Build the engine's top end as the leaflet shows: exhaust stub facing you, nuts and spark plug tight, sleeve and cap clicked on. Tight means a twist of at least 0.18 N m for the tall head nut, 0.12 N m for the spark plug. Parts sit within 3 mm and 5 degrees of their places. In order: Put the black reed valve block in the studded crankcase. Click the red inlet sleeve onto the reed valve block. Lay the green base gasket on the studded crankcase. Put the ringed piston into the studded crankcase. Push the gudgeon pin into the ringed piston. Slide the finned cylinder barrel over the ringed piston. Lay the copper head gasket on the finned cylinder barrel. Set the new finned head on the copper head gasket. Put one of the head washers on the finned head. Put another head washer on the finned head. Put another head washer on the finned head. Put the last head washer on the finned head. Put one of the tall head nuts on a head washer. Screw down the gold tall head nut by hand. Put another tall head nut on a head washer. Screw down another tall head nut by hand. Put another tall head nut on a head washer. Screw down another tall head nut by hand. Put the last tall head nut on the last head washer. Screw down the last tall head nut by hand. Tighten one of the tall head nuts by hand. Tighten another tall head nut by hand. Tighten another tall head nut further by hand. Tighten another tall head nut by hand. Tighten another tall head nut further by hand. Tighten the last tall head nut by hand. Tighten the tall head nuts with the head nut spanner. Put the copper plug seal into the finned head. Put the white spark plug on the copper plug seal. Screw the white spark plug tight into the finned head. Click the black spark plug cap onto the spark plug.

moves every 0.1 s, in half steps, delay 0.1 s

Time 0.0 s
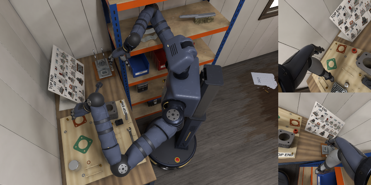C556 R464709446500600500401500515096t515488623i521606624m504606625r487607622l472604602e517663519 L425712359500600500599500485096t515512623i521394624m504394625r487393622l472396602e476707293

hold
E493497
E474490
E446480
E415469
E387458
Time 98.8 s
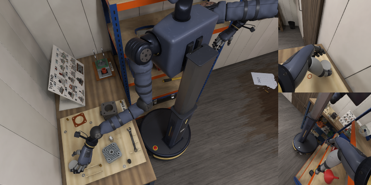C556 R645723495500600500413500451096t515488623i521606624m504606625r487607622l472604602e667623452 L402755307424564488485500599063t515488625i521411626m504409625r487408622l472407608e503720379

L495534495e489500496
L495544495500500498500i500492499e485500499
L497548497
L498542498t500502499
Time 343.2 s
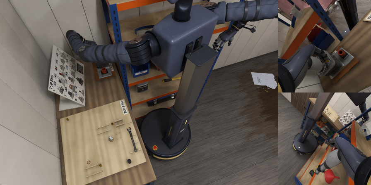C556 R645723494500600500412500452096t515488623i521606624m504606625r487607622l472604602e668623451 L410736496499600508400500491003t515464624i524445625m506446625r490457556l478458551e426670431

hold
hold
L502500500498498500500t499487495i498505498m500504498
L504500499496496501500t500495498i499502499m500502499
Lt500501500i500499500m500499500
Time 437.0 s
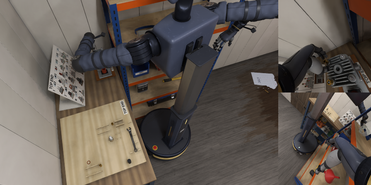C556 R646723493500600500412500452096t515488623i521606624m504606625r487607622l472604602e668623451 L405736512499600501548501412029t515475624i523432625m507431625r490461565l479461559e421670412

L500500502502398500500e526530562
L498500502500394498500
L498500500500394498500
L502502500500394498500e548516594
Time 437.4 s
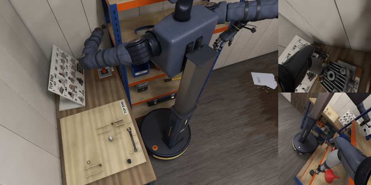C556 R646723493500600500412500452096t515488623i521606624m504606625r487607622l472604602e668623451 L405736513499600503596502474029t515475624i523432625m507431625r490460566l479461559e427676424

L502502500500394498500
L502500500500394498500
L503500497498406498500
L503502497498446498500
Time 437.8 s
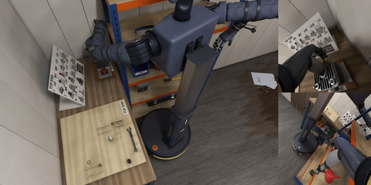C556 R646723493500600500412500452096t515488623i521606624m504606625r487607622l472604602e668623451 L404736513498600503591500541029t515475624i523432625m507431625r490460566l479461559e438679444

hold
hold
hold
hold
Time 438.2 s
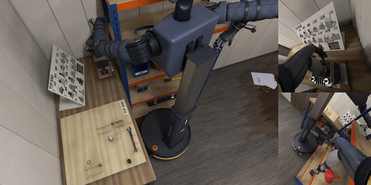C556 R646723494500600500412500452096t515488623i521606624m504606625r487607622l472604602e668623451 L405736512498600502572500569029t515475624i523432625m507431625r490460566l479461559e442677451

L502500502t500496500i500503500m500505500
hold
L500500502500502500500t500496500i500503500m500505500
L500500498500510500500t500497500i500503500m500505500
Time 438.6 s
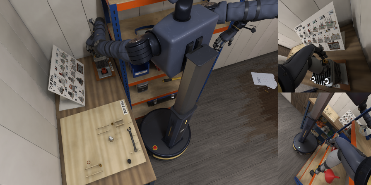C556 R646723494500600500412500452096t515488623i521606624m504606625r487607622l472604602e668623451 L405736512498600502573500569023t515472624i523434625m507435625r490460566l479461559e442677451

L498500498498544500500t500497500i500503500m500505500e469506456
L498500498498582502500t500497500i500503500m500505500
L500500498498602502500t500497500i500503500m499500500
L502500498498606500500t499497500i500503500e443490404
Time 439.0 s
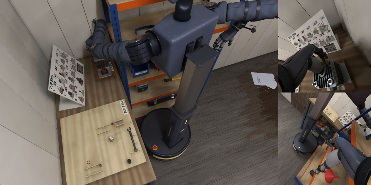C556 R646723494500600500412500452096t515488623i521606624m504606625r487607622l472604602e668623451 L405736513498600502591502542015t516469624i523437625m507440626r490460566l479461559e436679442

L500500500498604500500t499496500i500504500
L500500500498604500500t500501500i500504500m500499500
L500500498498604500500i500504500e463472420
L498500498500602500500i500504500
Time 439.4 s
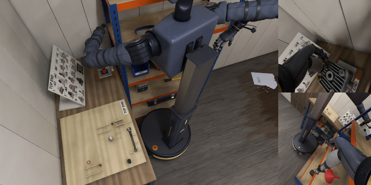C556 R646723493500600500412500452096t515488623i521606624m504606625r487607622l472604602e668623451 L405736512498600501593502464011t515466624i523442625m506439625r490460566l479461559e426676423

L498500498500594502500i500504500
L498498500500584500500i500504500e480460476
L496498501500574500500t500499500i500500499m500501500
L494498501500566500500t500493499i499502499m500504499r500500499l500500499
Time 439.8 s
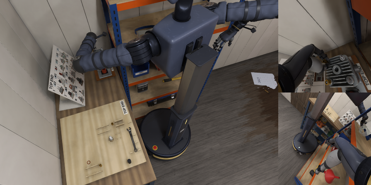C556 R646723493500600500412500452096t515488623i521606624m504606625r487607622l472604602e668623451 L406737512498600501547502412011t515468624i524445626m506439625r490460566l479461559e421669412

L496498501500560500500t501487497i499505498m500506498r500500497l501500497
L494496501500558500500t501483494i498508497m500508496
L493496504500560500500r500500497l501499497
L495498505500564500500m500508497r500500497
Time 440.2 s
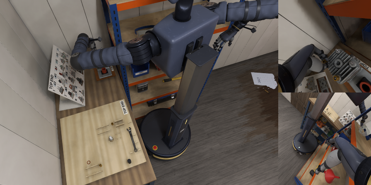C556 R646723493500600500412500452096t515488623i521606624m504606625r487607622l472604602e668623451 L406736512497600501502501400004t517464624i523448624m506441625r490460563l479461557e420666413

L495496505500566500500l500500498
L495496505500570500500t498485495i499506498r500500497l500500498
L495498505498576500500l500500498
L495496507498574500500r500499497l500499498
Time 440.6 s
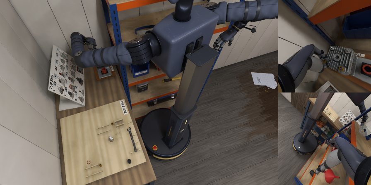C556 R646723493500600500412500452096t515488623i521606624m504606625r487607622l472604602e668623451 L405736511497600502453500412004t518464624i523447624m506442625r490460560l479460554e423669421

L497496507500546500500
L499496506
Lt496486494i498508497m500505497r500499499l500499498
hold
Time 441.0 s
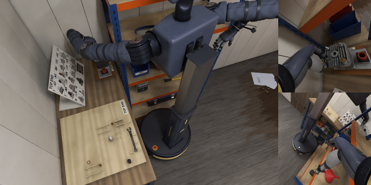C556 R646723494500600500412500452096t515488623i521606624m504606625r487607622l472604602e668623451 L405736512497600502426499433004t518464624i524447625m506443625r490459558l479459552e427669434

L498500500500500500500
Lt496486495r499499499
hold
hold
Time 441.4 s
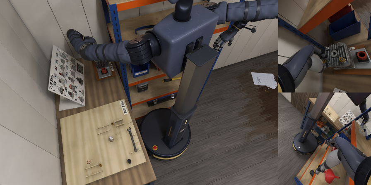C556 R646723493500600500412500452096t515488623i521606624m504606625r487607622l472604602e668623451 L405737511497600502425499434004t517464623i524447625m506442624r490458557l478459551e427669433

L499498506500496498500t497489496i499505498m500505498
L498498509500494498500t499496498i500502499m500502499
Lt500501500i500499500m500499500
L499498506500492498500t500501500i500498500m500498500
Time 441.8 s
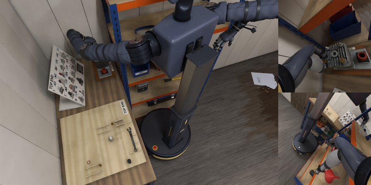C556 R646723493500600500412500452096t515488623i521606624m504606625r487607622l472604602e668623451 L405737512497600502426499433005t517465624i524447625m507442624r490458556l478458551e427669434

L497498507500462498500t500502500i500497500m500496500
L497500505502428498500t500503500i500496500m500495500
L500498498504420499500t499508500i500486500m500491501r501502503l500501501
L502498498504428499500t498509500i499486500m500494501r500502506l501502505e478486431
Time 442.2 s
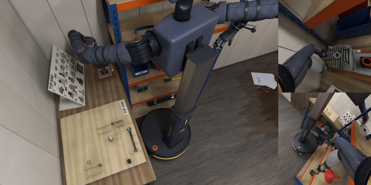C556 R646723494500600500412500452096t515488623i521606624m504606625r487607622l472604602e668623451 L405736513497600501447500415013t517469624i524443625m506438624r490458556l478458551e424670424

L502498500503432497500t499505500i499491500r500500505l500501504
L502500502503434497500t499501500i500498500m500499500r500500503l500500504
L503500503503438497500i500501500m500499500r500500502l500501504
L502500502502440498500r500500502l501501504e499500486
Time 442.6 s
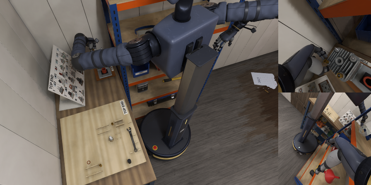C556 R646723493500600500412500452096t515488623i521606624m504606625r487607622l472604602e668624451 L405736512497600502497502400030t516476624i524430625m507432625r490459562l478460555e420667413

L500500500502440498500r500500502
L500500498502432500500r500500502
L500500500502426500500r500500502
L498498502504418499500
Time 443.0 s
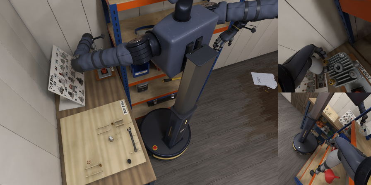C556 R646723493500600500412500452096t515488623i521606624m504606625r487607622l472604602e668623451 L405736512498600502542503409029t515476624i524431625m507431625r490459564l479461559e421668411

L499500504504408499500
L498500502502398500500e527530564
L500500500502394498500
L500498500502394498500
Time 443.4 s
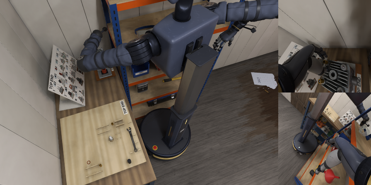C556 R646723493500600500412500452096t515488623i521606624m504606625r487607622l472604602e668623451 L405736512497600504590504456029t515476624i524431625m507431625r490459566l479461559e425675419

L502502500502394498500e549516596
L500502500500394498500
L500500500500394498500
L504500499500406498500
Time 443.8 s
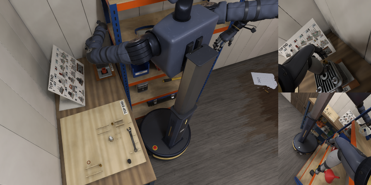C556 R646723493500600500412500452096t515488623i521606624m504606625r487607622l472604602e668623451 L404736513496600504595502532029t515476624i524431625m507431625r490459566l479461559e434679439

L504500499500446498500
hold
hold
hold
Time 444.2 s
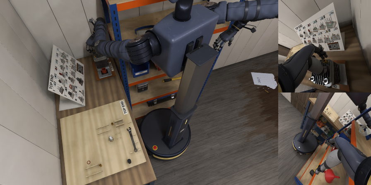C556 R646723494500600500412500452096t515488623i521606624m504606625r487607622l472604602e668623451 L405736513496600502572501569029t515476624i524431625m507431625r490459566l479461559e442678451

hold
L502500502t500496500i500504500m500505500
hold
L502500500500502500500t500496500i500504500m500505500
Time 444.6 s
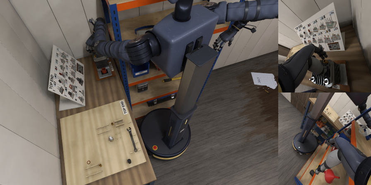C556 R646723493500600500412500452096t515488623i521606624m504606625r487607622l472604602e668623451 L405736512496600502572501569027t515475624i524432625m507432625r490459566l479461559e442678451

L500500498500510500500t500496500i500504500m500505500
L498500498498546500500i500504500m500505500
L498500498496584501500t500496500i500505500m500505500e445506422
L500502498497600503500t500496500i500505500m500500499
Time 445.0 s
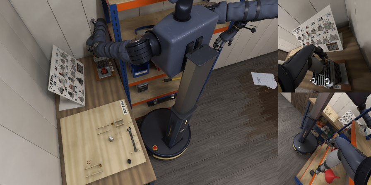C556 R646723494500600500412500452096t515488623i521606624m504606625r487607622l472604602e668623451 L405736513496600502582502557016t515470624i524438625m507439626r490459566l479461559e440679447

L500500498497604503500t500496500i500505500
L502500500496604501500t500496500i500505500m500498500e450480409
L502500500496604501500t499501500i500505500
L498500500497604503500i500505500
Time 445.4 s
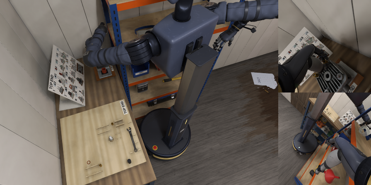C556 R646723493500600500412500452096t515488623i521606624m504606625r487607622l472604602e668623451 L405736512496600502599504484010t516466625i524444625m507439625r490459566l479461559e428677427

L498502498497604503500t500496499i500501499m500502499
L498500498498594500500t501488497i499503498m499505498r500500498l500500498e474462451
L498498498498582500500t501482494i498506497m499508497r500500497
L494496501498574500500t501483494r500500497l501500497e485462487
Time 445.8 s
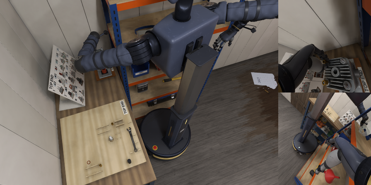C556 R646723493500600500412500452096t515488623i521606624m504606625r487607622l472604602e668623451 L406737512496600501560504420006t516465624i524448625m506440625r490459565l479461559e422671413

L493498504498566500500t499486495m500507497r500500497
L493496504500560500500m500508497r500500497l501499498
L493496504500558500500r500500497l501499498
L491498504498558500500t497487495r500500497l500500498
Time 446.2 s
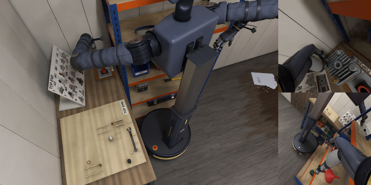C556 R646723493500600500412500452096t515488623i521606624m504606625r487607622l472604602e668623451 L406737512495600501518502402000t518461623i523451624m506441624r490459562l479461556e420665412

L491498504498560500500i500502499l500500498
L491496506500562500500r500499497l500500498
L492496508498568502500e520526553
L492498508498580502500t495487495l500499499e531522581
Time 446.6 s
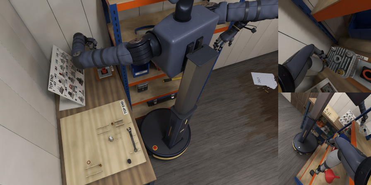C556 R646723493500600500412500452096t515488623i521606624m504606625r487607622l472604602e668623451 L406737511495600502468500405000t519461623i523451624m506442625r490459558l479460553e421668417

L495500507498580500500t499488496i499503499m500504498r499499499l500499499
L497498507498548498500
L498498509500516498500
Lt498488495i498505498m500506497r500499499l500499499
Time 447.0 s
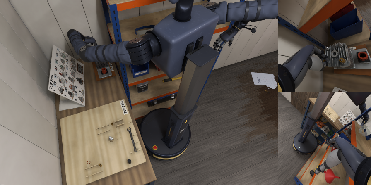C556 R646723493500600500412500452096t515488623i521606624m504606625r487607622l472604602e668623451 L405736511495600503426498432000t519458623i524450624m506443624r490458556l479459552e426670432

hold
hold
hold
hold
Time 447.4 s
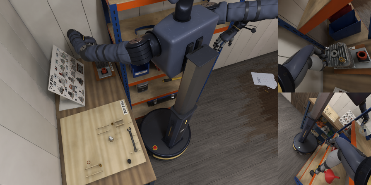C556 R646723493500600500412500452096t515488623i521606624m504606625r487607622l472604602e668623451 L405736511496600503425499434000t519458623i523450624m506443624r490457555l478458551e427670432

hold
hold
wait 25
L498502502500500500500
hold
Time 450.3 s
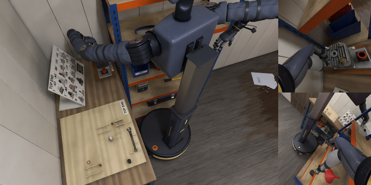C556 R646723493500600500412500452096t515488623i521606624m504606625r487607622l472604602e668623451 L405736511495600503425498434000t519458623i523450624m506443624r490457555l478458551e427670432

hold
hold
L498502500500500500500
hold
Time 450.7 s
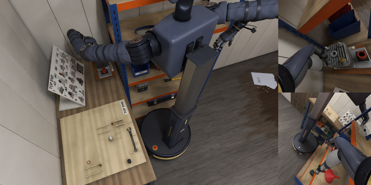C556 R646723493500600500412500452096t515488623i521606624m504606625r487607622l472604602e668623451 L405736511495600503425498434000t519458623i523450624m506443624r490457555l478458551e426670432

hold
hold
L498500500500500500500
hold
hold
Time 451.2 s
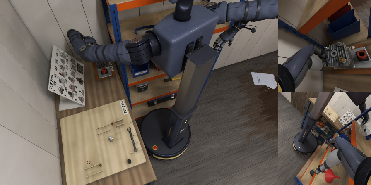C556 R646723493500600500412500452096t515488623i521606624m504606625r487607622l472604602e668623451 L405736511494600504424498434000t518458623i523450624m506442624r490457555l478458551e426670431

hold
L499500504500496498500t499490496m500507497
L498500509499492496500t499495498i500502499m500503499
L498500511t499500500i500499500m500499500
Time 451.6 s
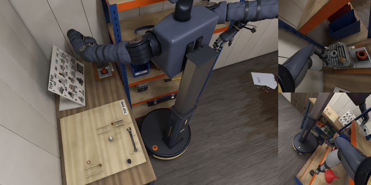C556 R646723493500600500412500452096t515488623i521606624m504606625r487607622l472604602e668623451 L405736511495600503425498434000t519458623i523450624m506442624r490457555l478458551e426670431

L498500509500492500500t499501500i500498500m500498500
L498500509502460500500t499502500i500497500m500497500
L498500509504424499500t499503500i500496500m500496500
L497498507505416497500t497510500i501486501m500491500r500501502l500501501
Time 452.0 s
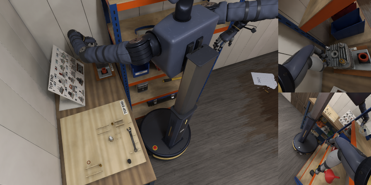C556 R646723493500600500412500452096t515488623i521606624m504606625r487607622l472604602e668623451 L405736511495600502435499424002t520461624i524448624m506440624r490457555l478458551e425671427

L497498505505424497500t495514500i501482501m500492501r500502506l501502505e481486443
L497500503503430497500t494514500i499485501m500496501r500501504l500501504
L502502502503434497500t496507500i499495500r500501507l500501503
L506500501505436497500t499501500l500500502e502516473
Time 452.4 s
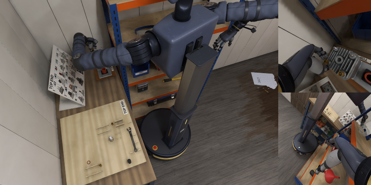C556 R646723493500600500412500452096t515488623i521606624m504606625r487607622l472604602e668623451 L404736512496600502488501401029t516475624i524430625m506431625r490459560l479460555e421669414

L504498499504436499500t500498501i500502500m501500500r500501505e515546478
L500500500504426499500r500500502l500500502e528568489
L498500500504414499500r500500501e534568506
L498502500503406497500l500500502
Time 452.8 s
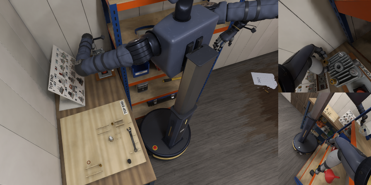C556 R646723493500600500412500452096t515488623i521606624m504606625r487607622l472604602e668623451 L405736512496600503537504407030t514476625i523431625m506432625r490460566l478460557e424677409

L498500502505402497500
L500500500504400499500l501500501
L500500500502398500500
L500502500503398497500
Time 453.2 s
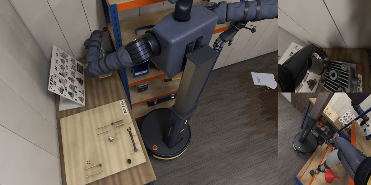C556 R646723493500600500412500452096t515488623i521606624m504606625r487607622l472604602e668623451 L405736512496600504584505447029t515475625i523431625m507432625r490460566l478460559e431687417

L502502500503398497500l500501501e547508596
L502502500502398498500
L500500500501400496500
L504500499501426496500
